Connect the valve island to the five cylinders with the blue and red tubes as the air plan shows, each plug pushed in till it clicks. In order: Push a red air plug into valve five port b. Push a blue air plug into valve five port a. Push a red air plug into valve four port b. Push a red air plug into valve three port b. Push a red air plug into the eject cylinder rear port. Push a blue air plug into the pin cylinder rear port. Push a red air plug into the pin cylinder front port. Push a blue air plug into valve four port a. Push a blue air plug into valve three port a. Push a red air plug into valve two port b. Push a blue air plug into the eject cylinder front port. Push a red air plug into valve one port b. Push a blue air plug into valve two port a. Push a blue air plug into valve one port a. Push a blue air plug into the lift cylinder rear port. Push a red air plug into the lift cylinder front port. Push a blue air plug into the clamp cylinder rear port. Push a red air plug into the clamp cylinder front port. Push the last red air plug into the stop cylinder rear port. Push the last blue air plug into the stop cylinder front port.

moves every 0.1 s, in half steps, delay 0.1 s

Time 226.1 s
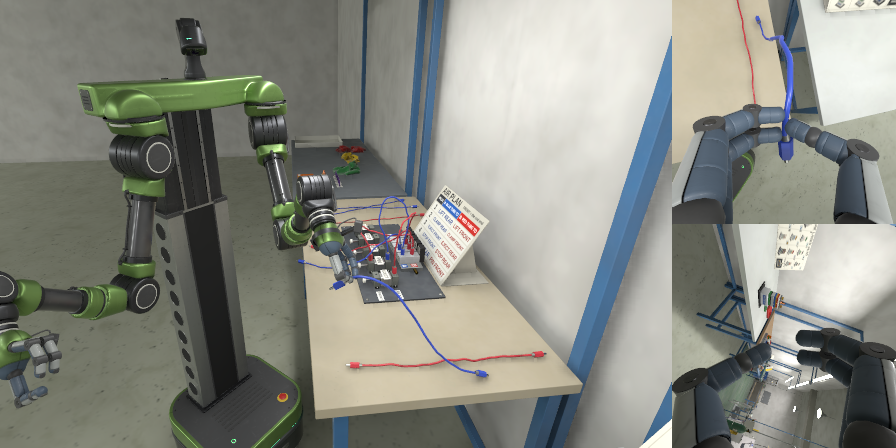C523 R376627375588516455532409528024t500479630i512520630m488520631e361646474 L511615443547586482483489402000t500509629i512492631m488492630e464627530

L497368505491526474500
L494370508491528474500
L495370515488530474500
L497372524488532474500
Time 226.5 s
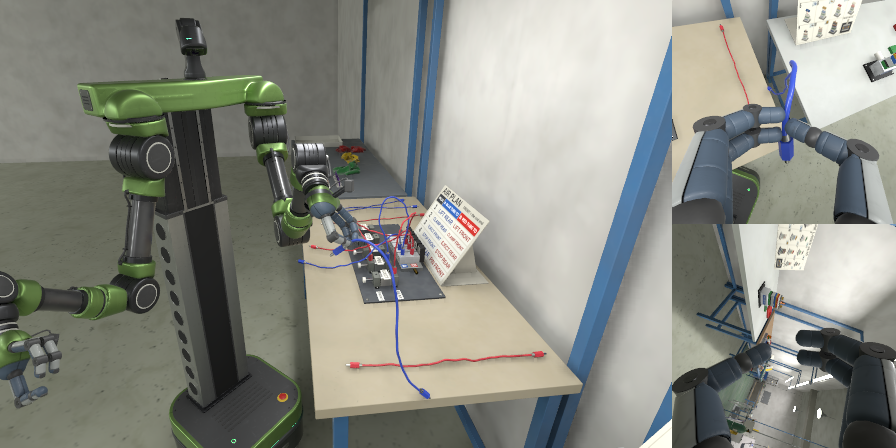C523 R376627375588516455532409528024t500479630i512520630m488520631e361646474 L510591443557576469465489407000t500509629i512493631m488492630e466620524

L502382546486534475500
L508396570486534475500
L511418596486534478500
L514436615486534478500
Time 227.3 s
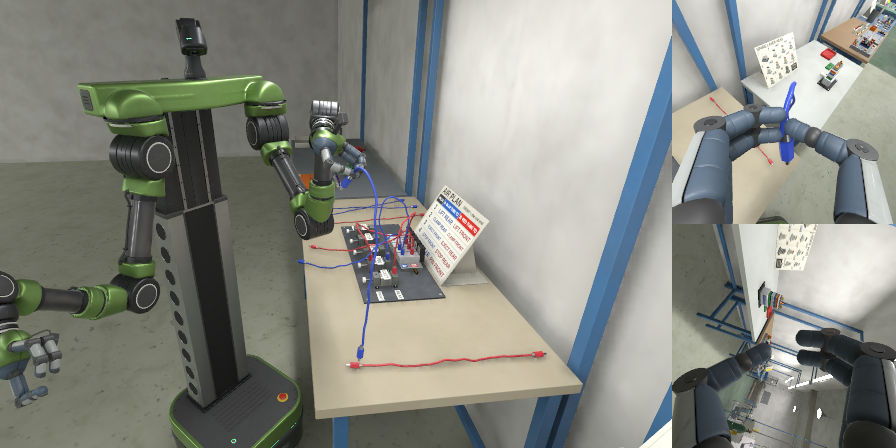C523 R376627375588516455532409528024t500479630i512520630m488520631e361646474 L513559469556549434427492432000t500509629i512493631m488492630e485617532

L520482636485530476500
L520486636483530475500
L520490636483530475500
L518492637484528472500
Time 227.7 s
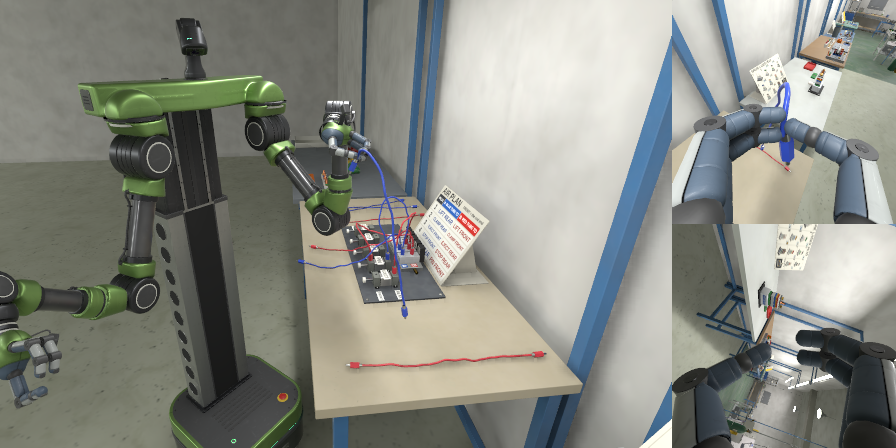C523 R376627375588516455532409528024t500479630i512520630m488520631e361646474 L516555492549534420415499447000t500509629i512493631m488492630e497622551

L515496637484526472500
L510500637481524472500
L504508636480522470500
L498514636480518470500
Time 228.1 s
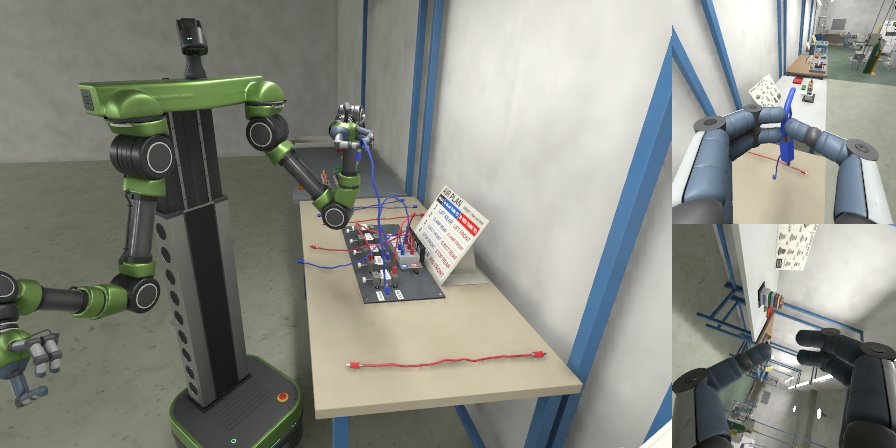C523 R376627375588516455532409528024t500479630i512520630m488520631e361646474 L519554516540517410408511462000t500509629i512493631m488492630e501628576

L490520633478512469500
L485522624480506470500
L488518584486502481500
L494508542
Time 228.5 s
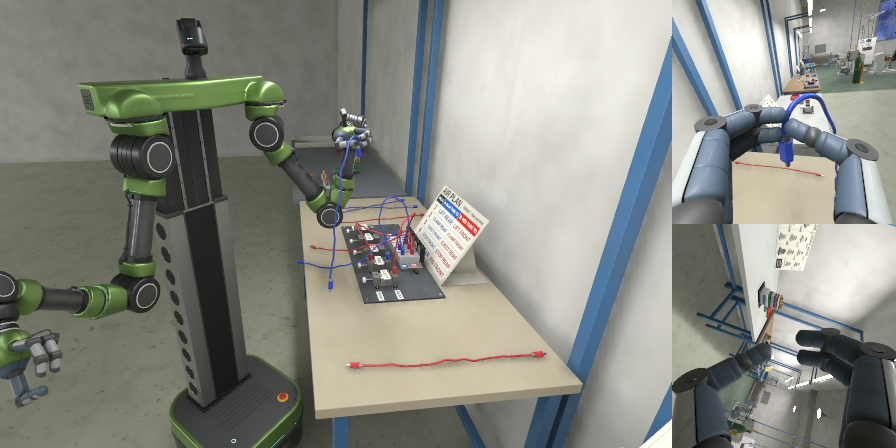C523 R376627375588516455532409528024t500479630i512520630m488520631e361646474 L518557539533498406409525468000t500509629i512494631m488492630e491636595

hold
hold
hold
L498504510499500498500
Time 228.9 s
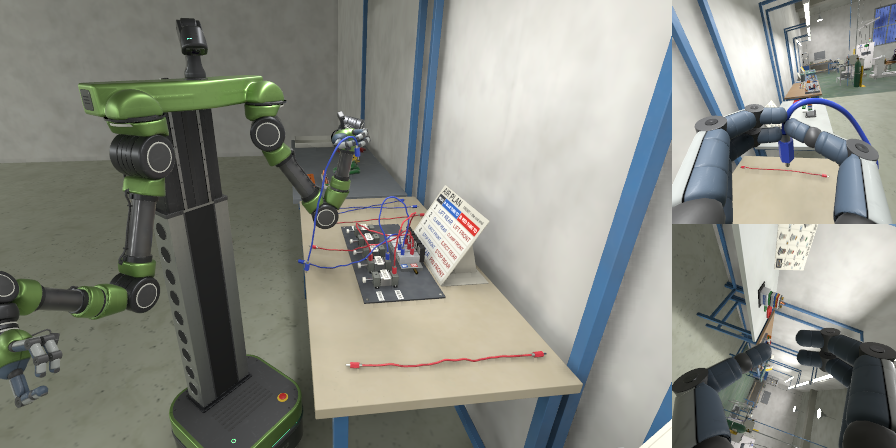C523 R376627375588516455532409528024t500479630i512520630m488520631e361646474 L517558544533494406410527467000t500509629i512494630m488492630e488638598

L493524543492494491500
L487548577488484484500
L490572593487474482500
L500586589490466485500
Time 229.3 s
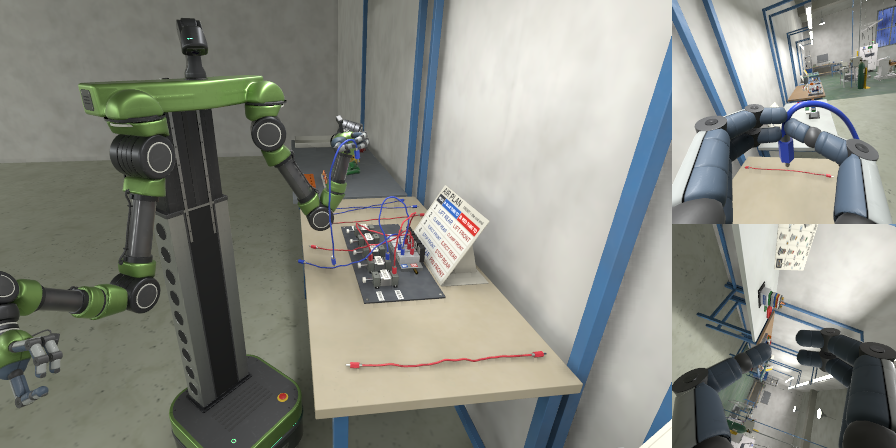C523 R376627375588516455532409528024t500479630i512520630m488520631e361646474 L517561550536489407412530463000t500509629i512494630m488492631e480642600

L511594580492460494500
L518594577494456500500
L520590578495454504500
L518586585495454507500
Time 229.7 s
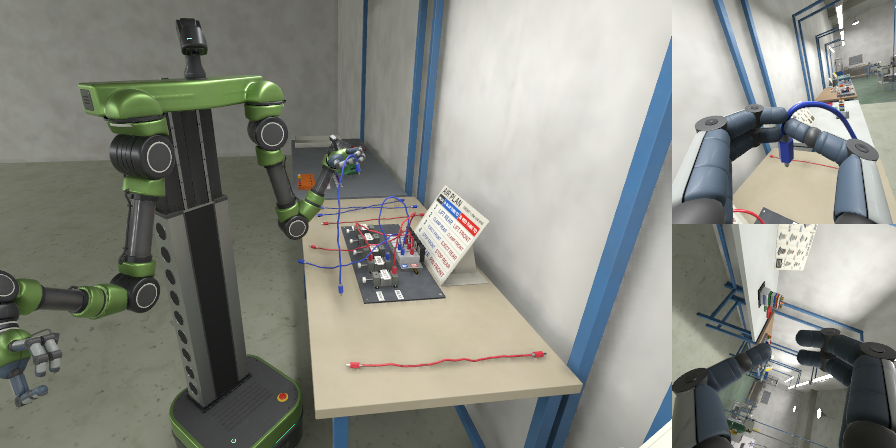C523 R376627375588516455532409528024t500479630i512520630m488520631e361646474 L518577566555481419425532442000t500509628i512494630m488492631e454650596

L514578596495456507500
L512574603495458507500
L509568608498458507500
L510566610498460507500
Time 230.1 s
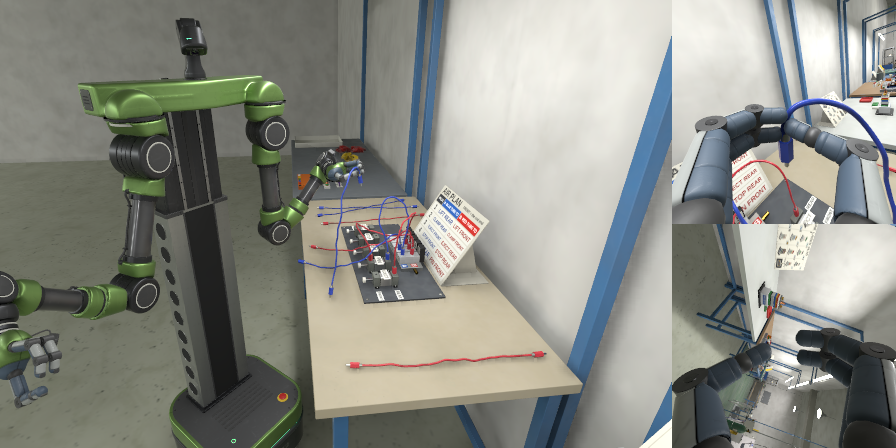C523 R376627375588516455532409528024t500479630i512520630m488520631e361646474 L522592582576481437443528423000t500509629i512494630m488492631e438651588

L514564612500464506500
L520566612498468504500
L526568610498474504500
L530572606500476506500
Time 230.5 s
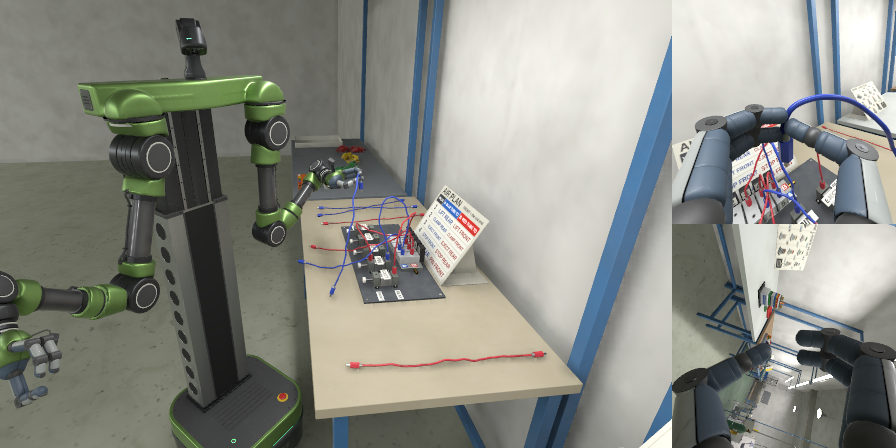C523 R376627375588516455532409528024t500479630i512520630m488520631e361646474 L524604602588483456461526412000t500509629i512494630m488492631e436651584

L535576599500480506500
L540582592498484507500
L548590577497488508500
L555596561496490511500
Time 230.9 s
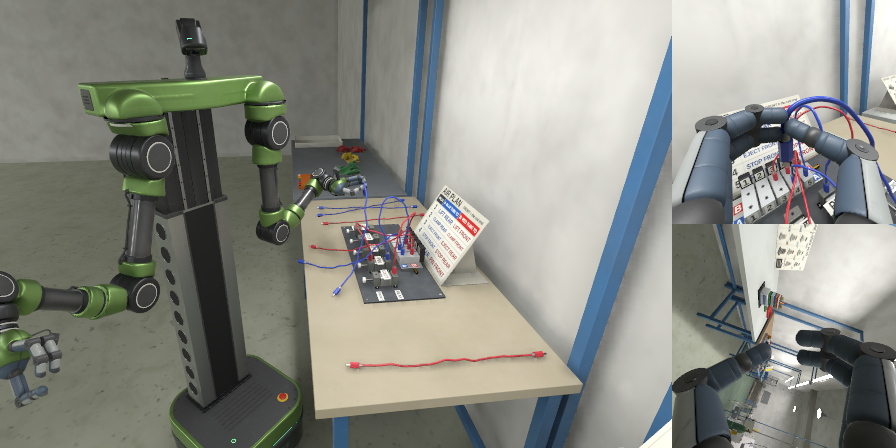C523 R376627375588516455532409528024t500479630i512520630m488520631e361646474 L531618621593485467471524407000t500509629i512494630m488492631e439651588

L564602537498494513500
L569604519496496514500
L574604500496498514500
L577602489495500515500
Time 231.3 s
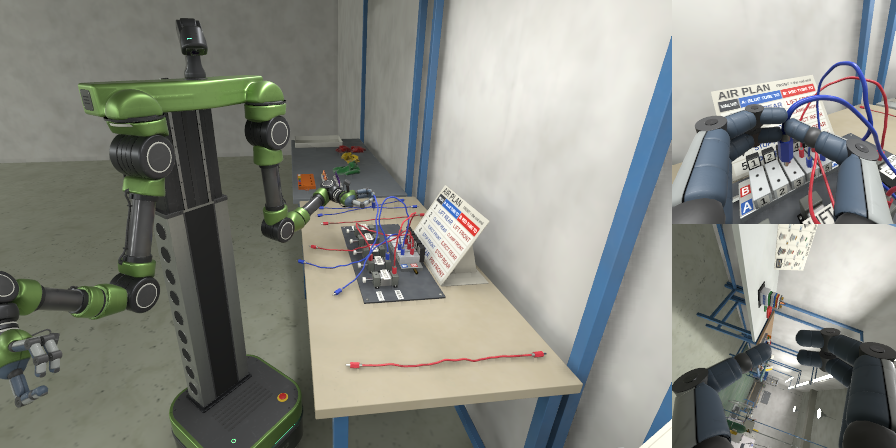C523 R376627375588516455532409528024t500479630i512520630m488520631e361646474 L542636629595490471474521406000t500509629i512494630m488492631e443651593

L580598476495502515500
L579594472493502514500
L570582471495502512500
L557564474496502511500
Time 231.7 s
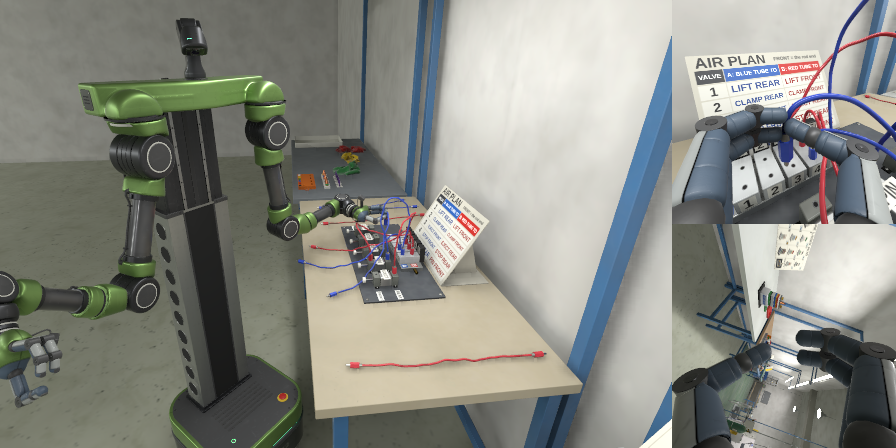C523 R376627375588516455532409528024t500479630i512520630m488520631e361646474 L556654625596497471471515405000t500509629i512495630m488492631e448651597

L543542479
L529526485500502506500
L518514490
L510504494
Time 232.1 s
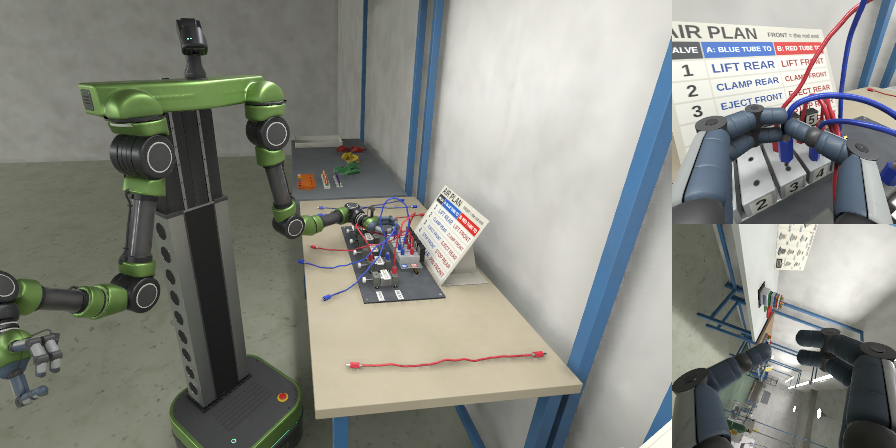C523 R376627375588516455532409528024t500479630i512520630m488520631e361646474 L565664621595501469469512406000t500509629i512495630m488492631e452650599

L506500498498500501500
hold
hold
hold
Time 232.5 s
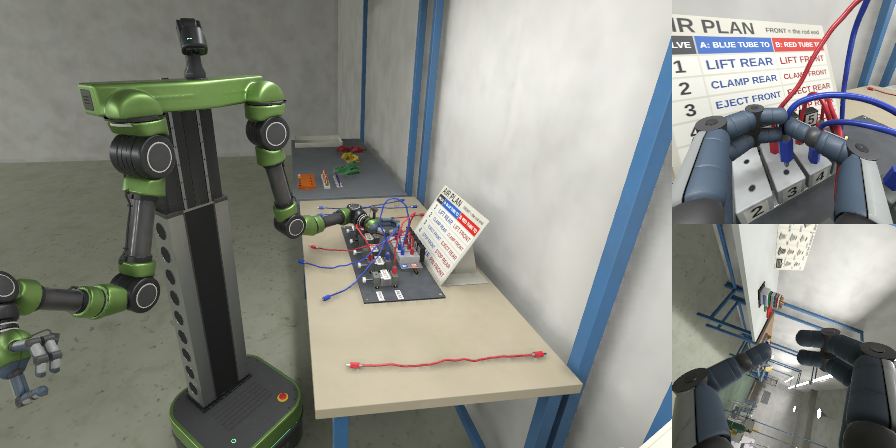C523 R376627375588516455532409528024t500479630i512520630m488520631e361646474 L567664620595502469469511406000t500509629i512495630m488492631e453650600

hold
hold
hold
hold
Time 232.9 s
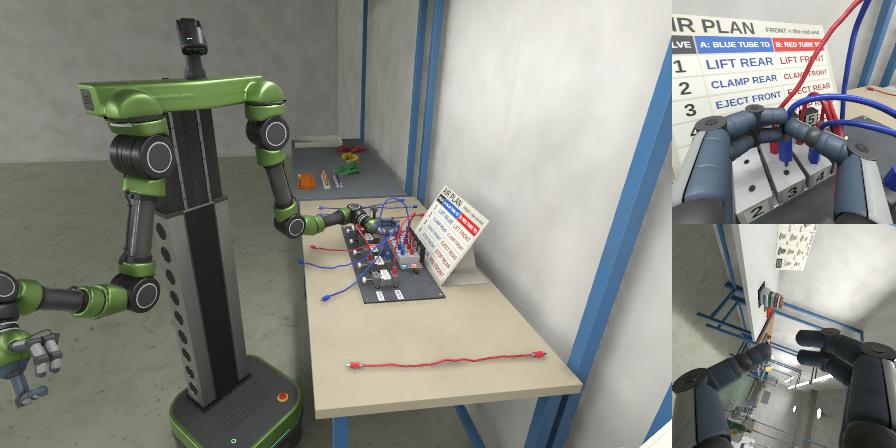C523 R376627375588516455532409528024t500479630i512520630m488520631e361646474 L567664620595502469469511406000t500509629i512495629m488492630e453650600

hold
hold
hold
hold
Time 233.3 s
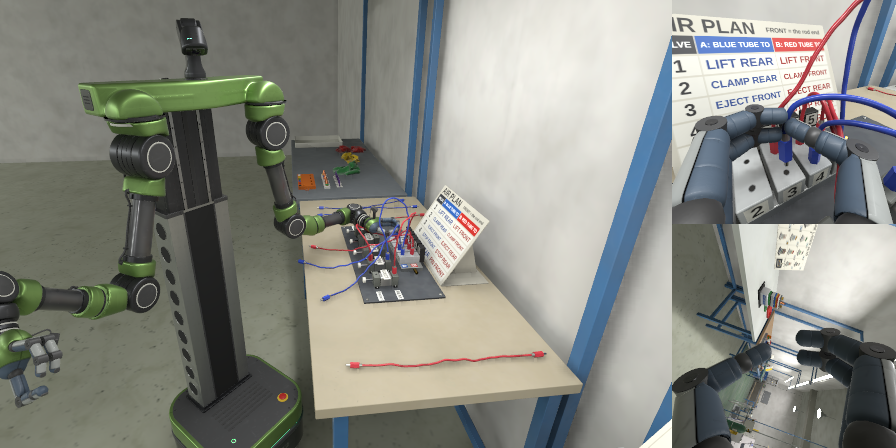C523 R376627375588516455532409528024t500479630i512520630m488520631e361646474 L567664620595502469469511406000t500509629i512495629m488492630e453650600

hold
hold
Lt500494497i500503499m500505498
Lt500496498i500502500m500503499
Lt500497499i500501500m500502499
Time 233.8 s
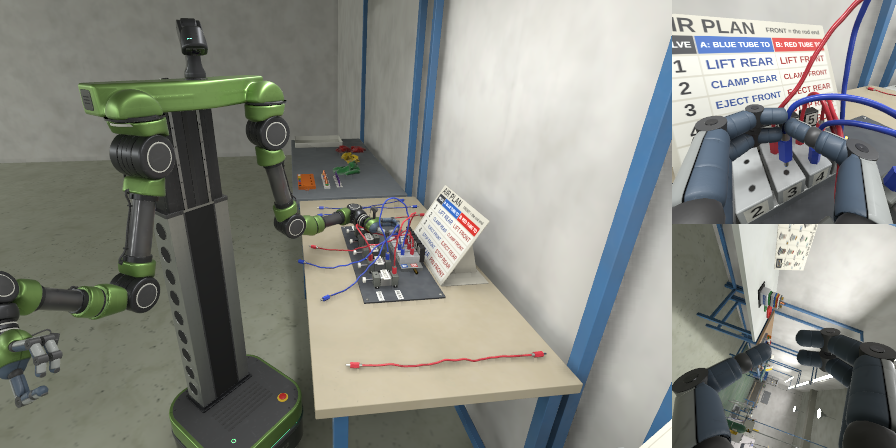C523 R376627375588516455532409528024t500479630i512520630m488520631e361646474 L567664620595502469469511406000t500509629i512495630m488492631e453650600

hold
Lt500496498i500502499m500503498
hold
hold
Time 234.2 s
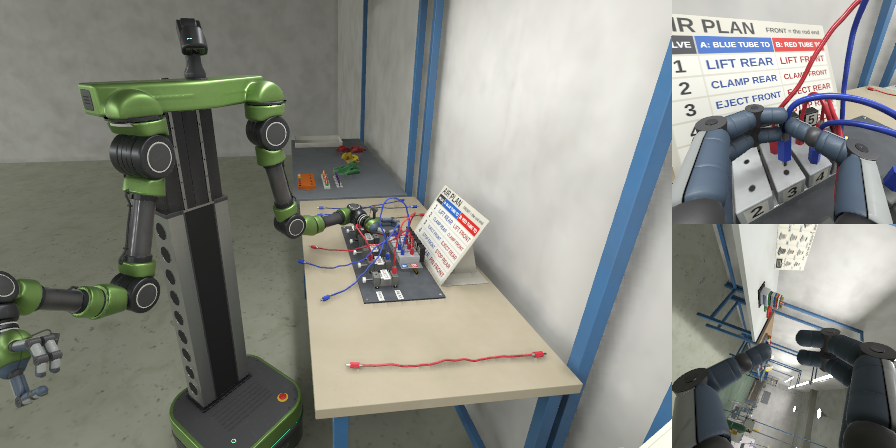C523 R376627375588516455532409528024t500479630i512520630m488520631e361646474 L567664620595502469469511406000t500510630i512494630m488491631e453650600

hold
hold
hold
hold
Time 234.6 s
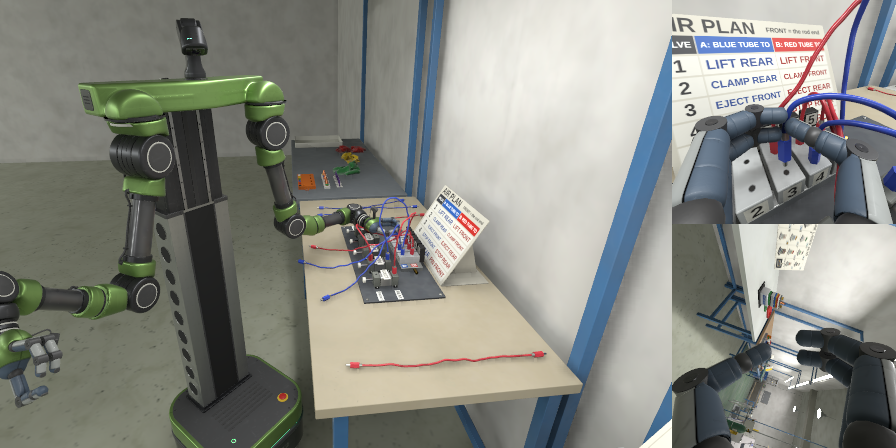C523 R376627375588516455532409528024t500479630i512520630m488520631e361646474 L567664620595502469469511406000t500510630i512494630m488491631e453650600

hold
hold
hold
hold
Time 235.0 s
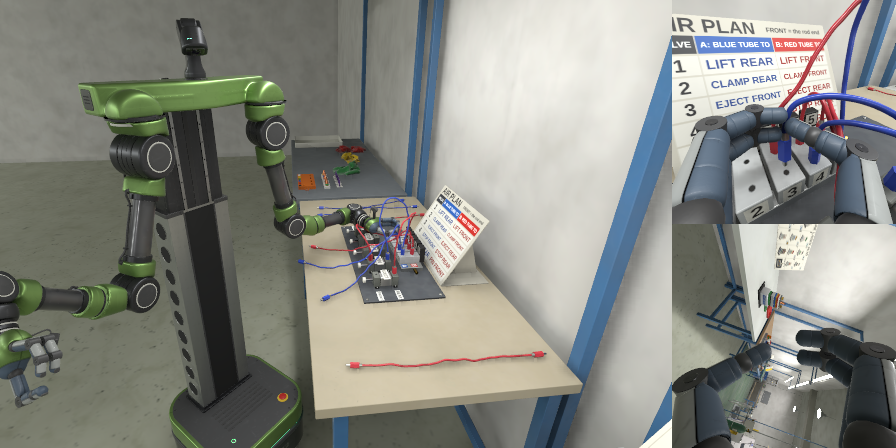C523 R376627375588516455532409528024t500479630i512520630m488520631e361646474 L567664620595502469469511406000t500510630i512494630m488491631e453650600

hold
hold
hold
hold
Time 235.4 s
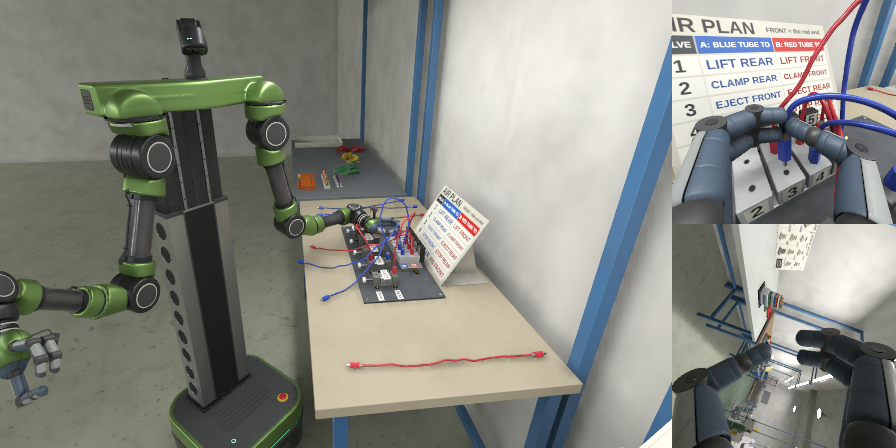C523 R376627375588516455532409528024t500479630i512520630m488520631e361646474 L567664620595502469469511406000t500510630i512494630m488491631e453650600

hold
hold
hold
hold
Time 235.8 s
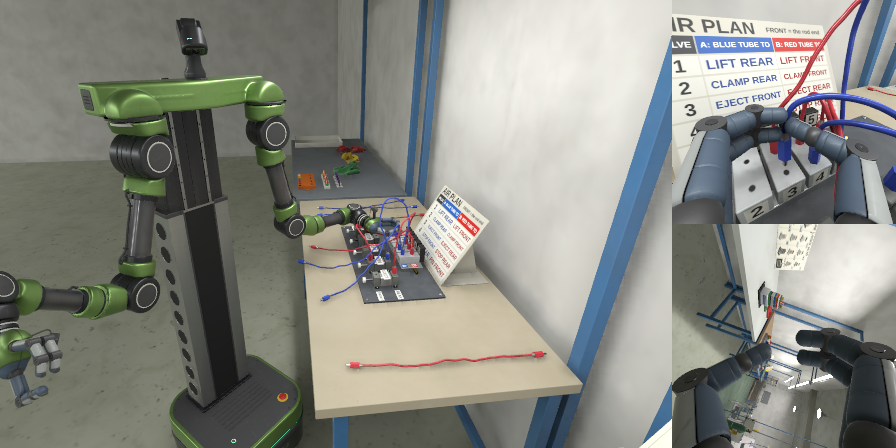C523 R376627375588516455532409528024t500479630i512520630m488520631e361646474 L567664620595502469469511406000t500510630i512494630m488491631e453650600

hold
L497502500499500498500
L496512501497500490500
L494524500496498483500
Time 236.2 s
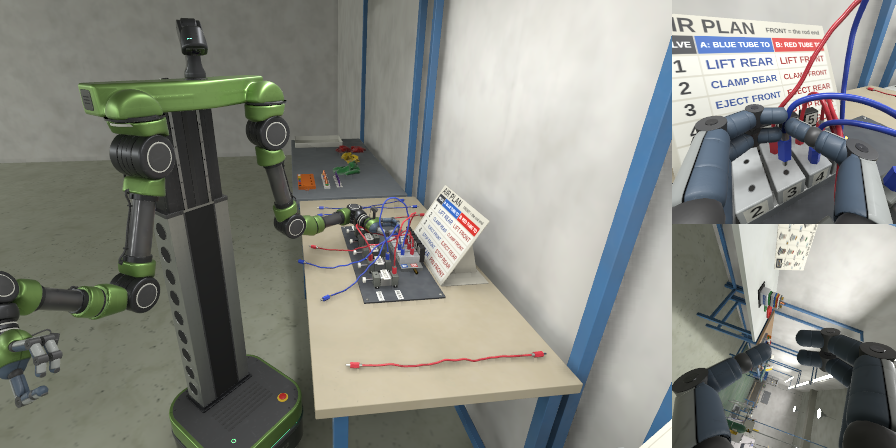C523 R376627375588516455532409528024t500479630i512520630m488520631e361646474 L567665620595501469469511406000t500510630i512494630m488491631e453650600

L496524501497498484500
L497518500
L498514501
L498512501
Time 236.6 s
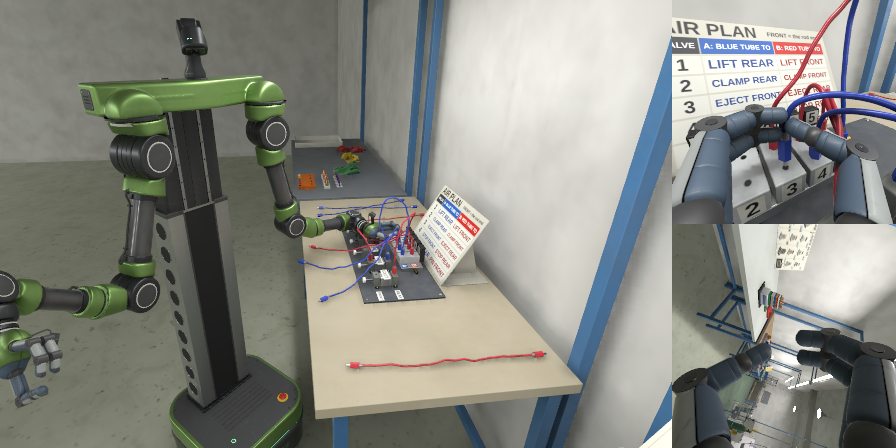C523 R376627375588516455532409528024t500479630i512520630m488520631e361646474 L566668620595493470471512405000t500510630i512494630m488491631e454650600

L498514501
L497514500
hold
hold
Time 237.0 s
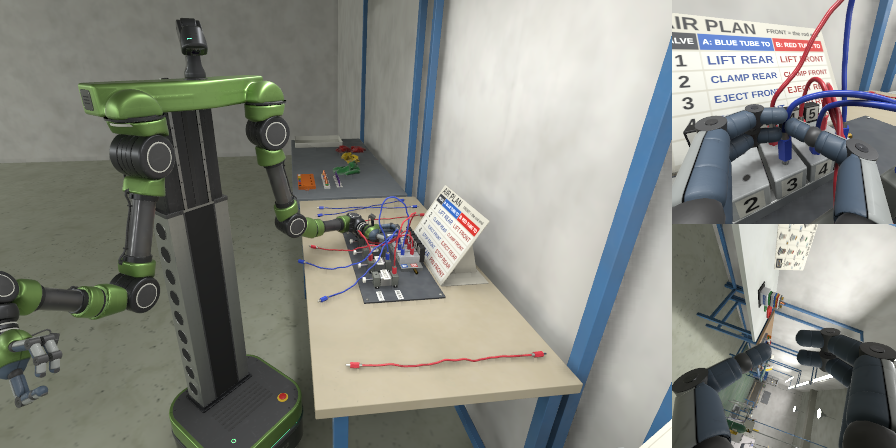C523 R376627375588516455532409528024t500479630i512520630m488520631e361646474 L566670620595493470471512405000t500510630i512494630m488491631e454649601

L498506501t500495497i500503499m500504498
Lt500494496i500503498m500505498
Li500504498
Lt500493495m500506497
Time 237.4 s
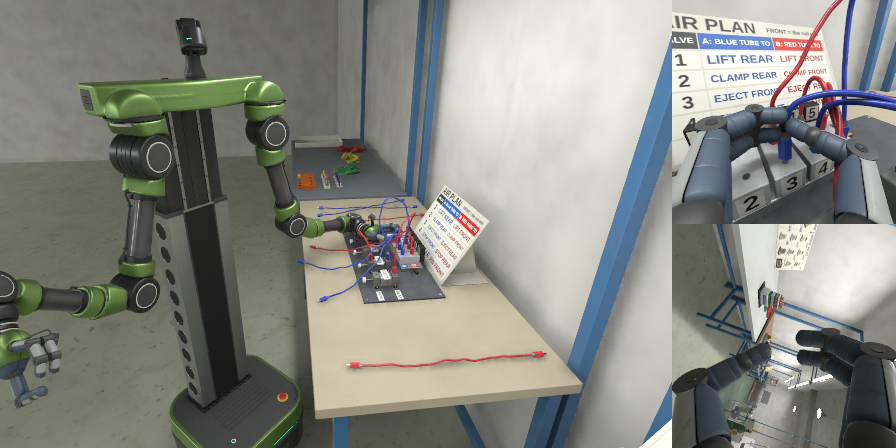C523 R376627375588516455532409528024t500479630i512520630m488520631e361646474 L566670620595493470471512405000t500509630i512495630m488491631e454649601

L498504501501500507500t500492495i500505498
L497502503504500520500m500506497
L497500503505500525500
hold
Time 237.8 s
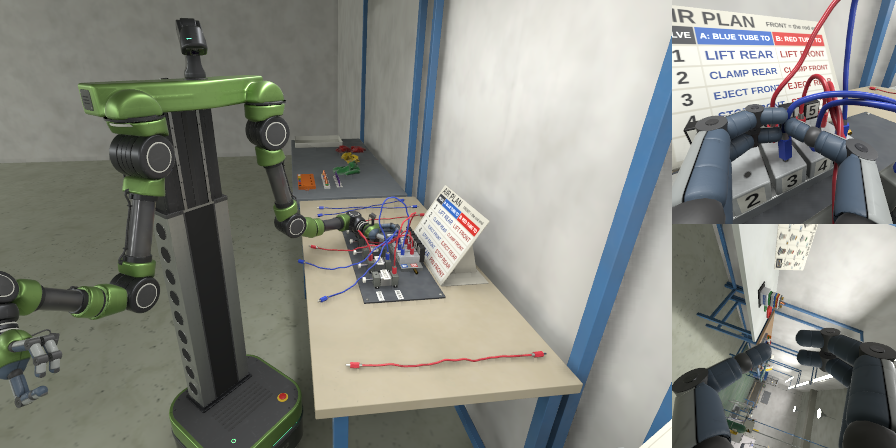C523 R376627375588516455532409528024t500479630i512520630m488520631e361646474 L566671620595500470470512405000t500509629i512495630m488492630e454650600

hold
hold
hold
L498508501
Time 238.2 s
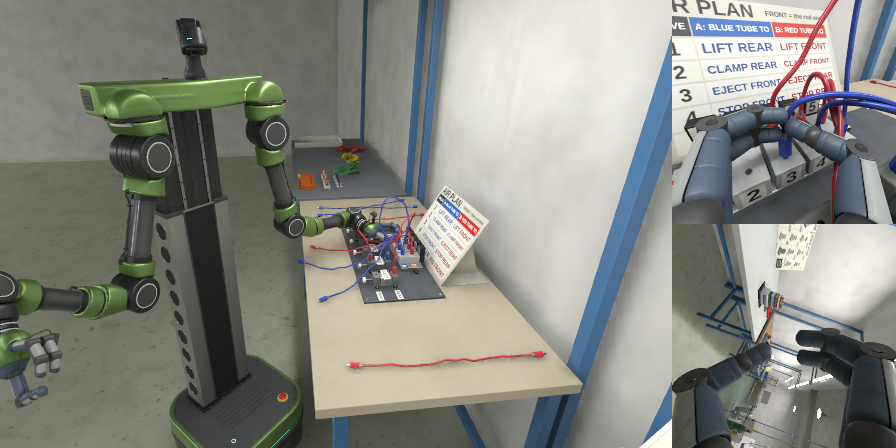C523 R376627375588516455532409528024t500479630i512520630m488520631e361646474 L566671620595505470470511405000t500509629i512495630m488492631e453650600

L498512501
L498518501
L498520501
L497524500
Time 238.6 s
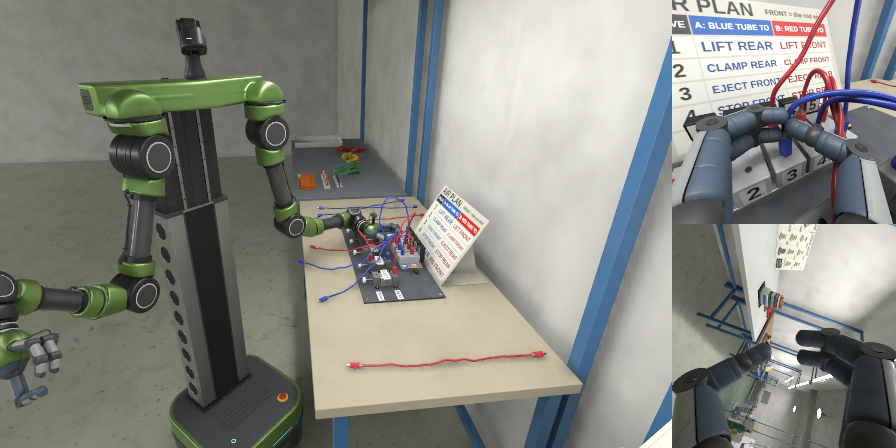C523 R376627375588516455532409528024t500479630i512520630m488520631e361646474 L566672620595504470470511405000t500509629i512495630m488492631e454650600

L497526500
L499526498
L500518500
L498510501
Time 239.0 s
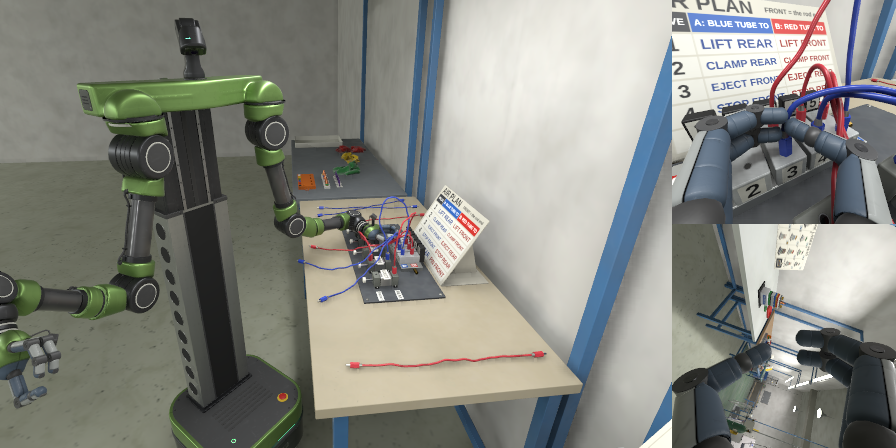C523 R376627375588516455531409528024t500479630i512520630m488520631e361646474 L566673620595504470470512405000t500509629i512495630m488491631e454649601

L498500501
L498494501
L500490500
L498490501m500506497
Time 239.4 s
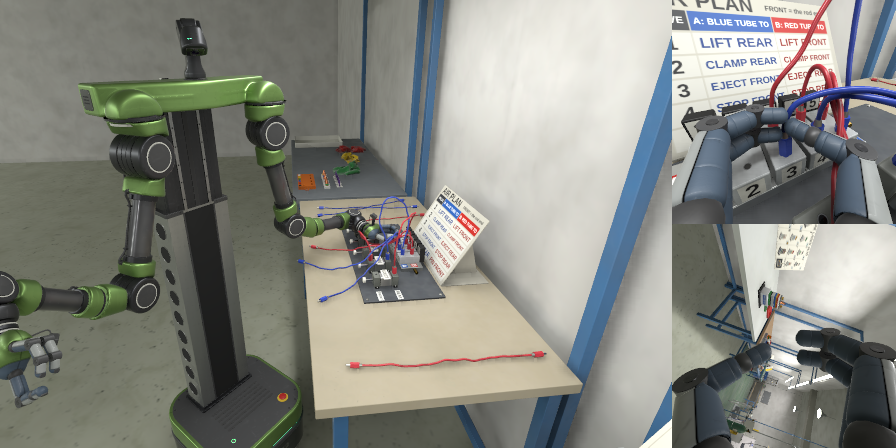C523 R376627375588516455532409528024t500479630i512520630m488520631e361646474 L566673620595505470469511405000t500509629i512495630m488492631e454650600

Lt500495497i500503499m500504498
Lt500497498i500502500m500503499
L498494501
L498494501i500502499
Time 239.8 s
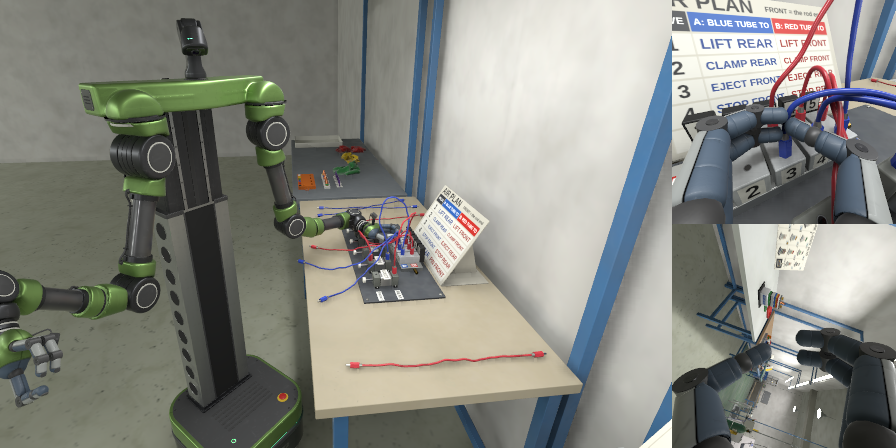C523 R376627375588516455532409528024t500479630i512520630m488520631e361646474 L566672620595505470469511405000t500510630i512495630m488492631e453650600

hold
L496496501t500497498i500501499m500502499
L493498504t500501499i500496500m500497499
L490498503t500506499i500491500m500493499
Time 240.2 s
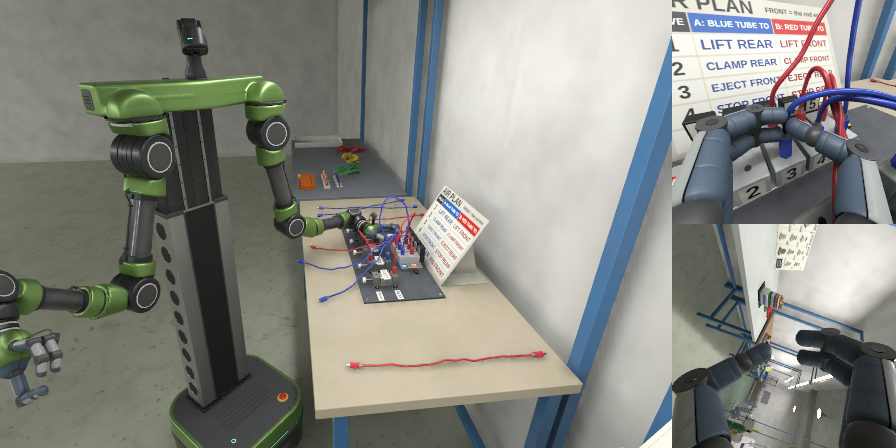C523 R376627375588516455532410528024t500479630i512520630m488520631e361646474 L566672620595505470469511405000t500510630i512494630m488493631e453650600

L488498505t500508500i500489501m500491500
L483500504t500508501
L474498509
L463492519504498499500t500507500i500495500m500495500
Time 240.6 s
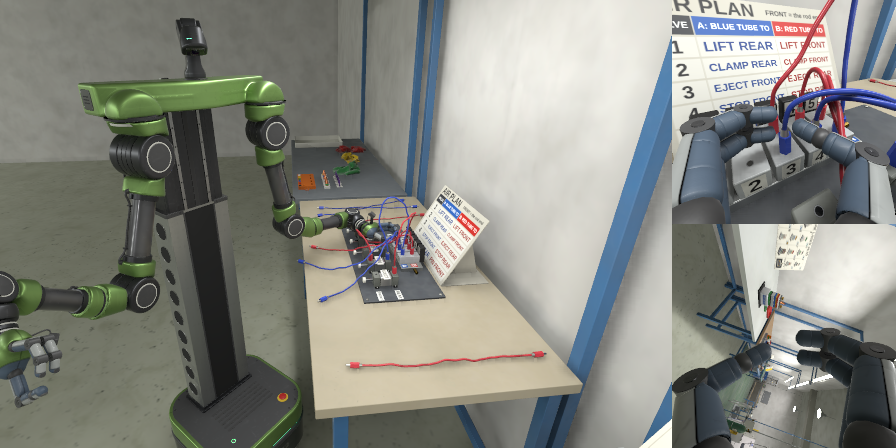C523 R376627375588516455532409528024t500479630i512520630m488520631e361646474 L564671621595505470469511405016t500518630i512484631m488484631e452650599

L452484530516498494500t500506500
L447476540526496491500t500504500
L445470547535496488500t500499500m500499500
L450462546538494486500
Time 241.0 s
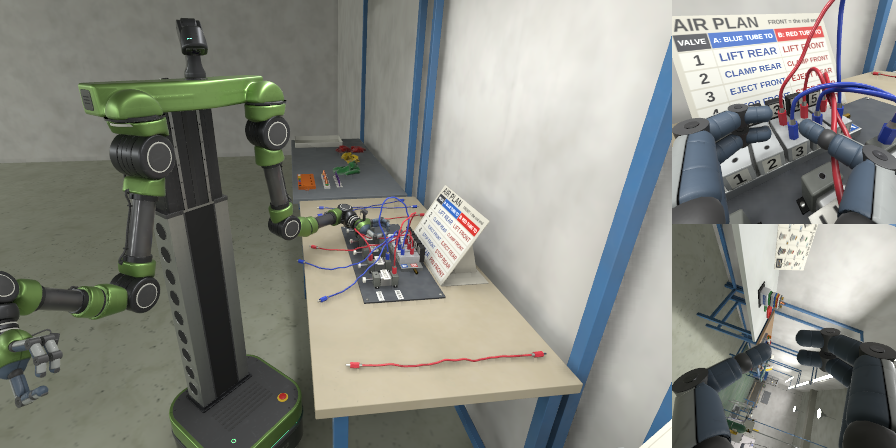C523 R376627375588516455532409528024t500479630i512520630m488520631e361646474 L555668626596504472472522407026t500523630i512480631m488480630e448651597

L456454538539494485500
L461442528539494485500
L464424520541496483500
L466408513540496482500
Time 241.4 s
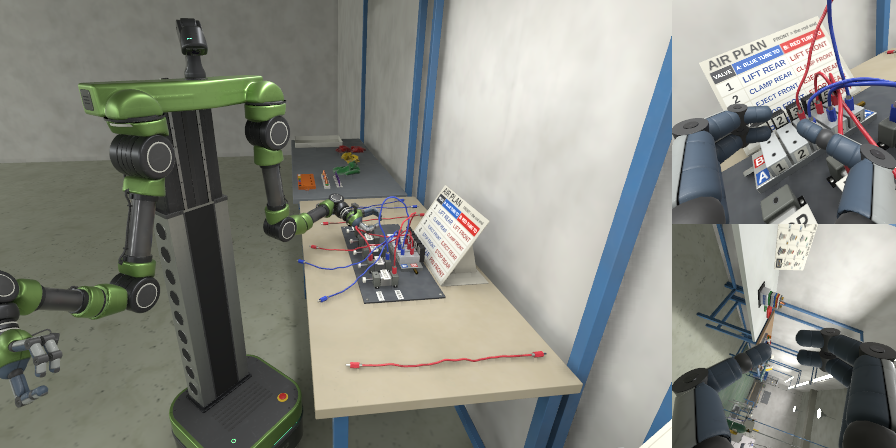C523 R376627375588516455532409528024t500479630i512520630m488520631e361646474 L548659633597502476478547414024t500521630i512480631m488480630e444651594

L467396507538496480500
L469394503537496481500
L470398499538496483500
L475402495538496483500
